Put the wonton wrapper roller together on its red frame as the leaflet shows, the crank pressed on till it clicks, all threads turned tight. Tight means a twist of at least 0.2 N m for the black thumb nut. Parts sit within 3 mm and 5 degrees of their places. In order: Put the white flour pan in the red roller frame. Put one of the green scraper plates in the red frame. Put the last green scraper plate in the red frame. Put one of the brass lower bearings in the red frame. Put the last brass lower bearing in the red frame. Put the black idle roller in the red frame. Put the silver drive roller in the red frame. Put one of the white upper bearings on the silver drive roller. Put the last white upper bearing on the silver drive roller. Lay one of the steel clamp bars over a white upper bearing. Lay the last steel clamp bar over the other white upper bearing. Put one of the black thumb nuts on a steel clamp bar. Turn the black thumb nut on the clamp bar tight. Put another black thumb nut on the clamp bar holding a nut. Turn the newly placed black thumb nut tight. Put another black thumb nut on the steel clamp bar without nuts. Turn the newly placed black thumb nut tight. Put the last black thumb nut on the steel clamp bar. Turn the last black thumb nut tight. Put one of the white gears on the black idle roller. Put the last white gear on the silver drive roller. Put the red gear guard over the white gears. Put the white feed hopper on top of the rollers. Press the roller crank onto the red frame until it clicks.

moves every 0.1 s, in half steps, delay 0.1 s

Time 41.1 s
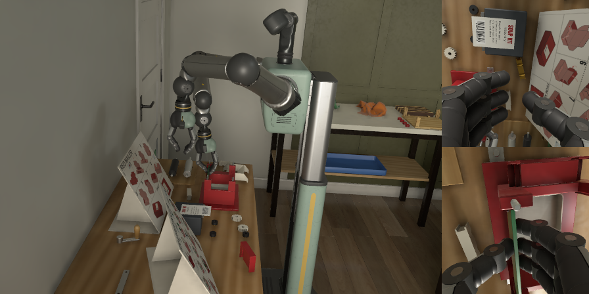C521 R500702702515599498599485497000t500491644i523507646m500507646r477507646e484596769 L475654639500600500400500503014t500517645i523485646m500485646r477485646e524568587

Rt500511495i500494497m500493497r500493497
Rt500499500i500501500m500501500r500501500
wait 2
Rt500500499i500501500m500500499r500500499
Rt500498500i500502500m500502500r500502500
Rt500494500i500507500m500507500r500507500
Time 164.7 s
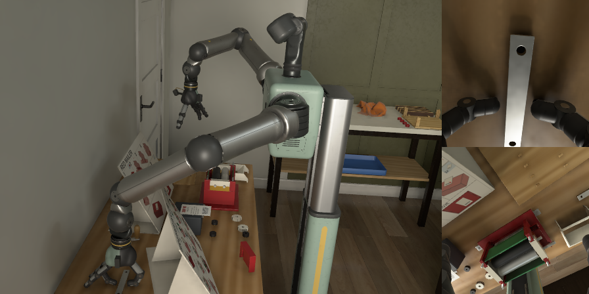C521 R476654720500600500552500585126t500418642i523604628m500580644r477601630e529568770 L439731534500600500600500498030t500524629i523399631m500477631r477398629e499614526

hold
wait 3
Lt500498500i500498498m500503500
Lt500494500m500506500
Lt500491500m500509500
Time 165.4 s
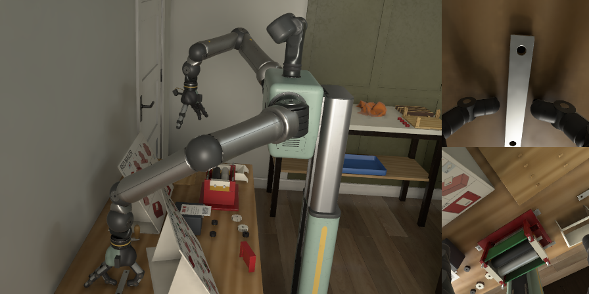C521 R476654720500600500552500585126t500418642i523604628m500580644r477602630e529568770 L439731534500600500600500498026t500523629i523400631m500479631r477398629e499614526

Lt500495500m500505500
Lt500498498i500499499m500505497r500502502
Lt500497497i500502502m500508495r500506505
Lt500495496i500506504m500510494
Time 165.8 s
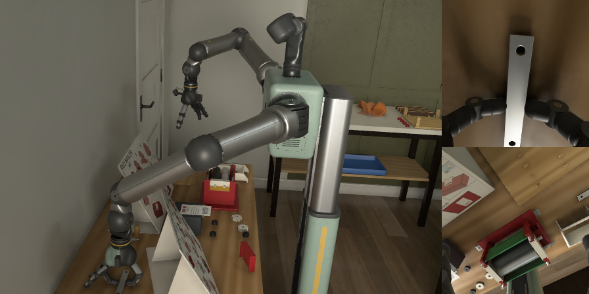C521 R476654720500600500552500585126t500418642i523604628m500580644r477602630e529568770 L439731534500600500600500498016t500518629i523400632m500484630r477398630e499614526

Li500507506m500508496r500506505
Lt500493497m500509497r500506505
Li500506505r500506505
L504500499t500493497i500506505m500510496r500506505
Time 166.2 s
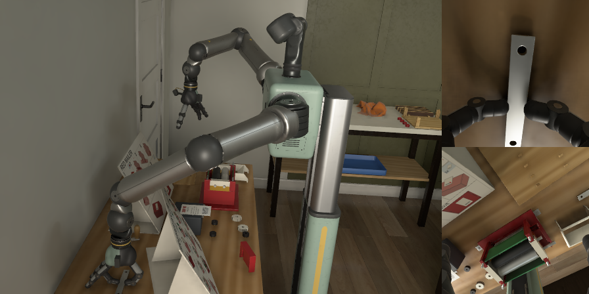C521 R476654720500600500552500585126t500418642i523604628m500580644r477602630e529568770 L438730534499600500600501498014t500517628i523403634m500486629r477403634e499614525

L504490499t500492497i500507505m500511495r500507505
R499498498 L504460499499502498500i500507505r500507505
R497498497 L502428499501506498500
L502400501500514500500t500492496i500504502m500512494r500505503
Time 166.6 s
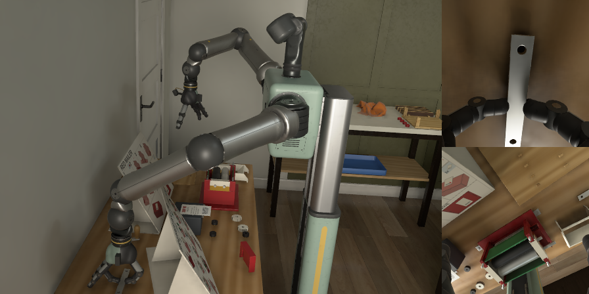C521 R476654720500600500552500585126t500418642i523604628m500580644r477602630e528568770 L439725534499600500600500496013t500517629i523410639m500486630r477409639e501610523

L504390501500520500500
Rr500502498 L501390502500520500500i500503502r500503502e511442491
L501390502499520498500i500505503r500503502e507440498
R501500502 L500390500499520498500
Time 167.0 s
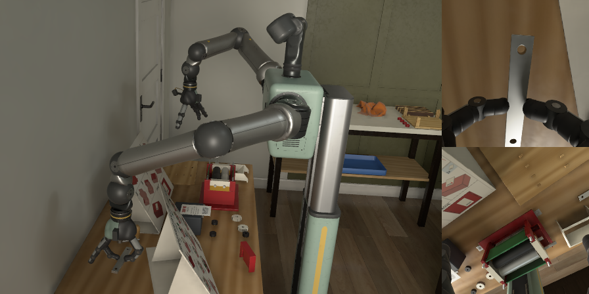C521 R476654720500600500552500585126t500418642i523604628m500580644r477602630e528568769 L439702534499600500598501482013t500517629i523413641m500486631r477413641e505597519

L502390501501520498500i500502501r500501500
L502390501500522500500
L504392501500522500500i500501500r500501500
L501392502498520499500r500503501e501438517
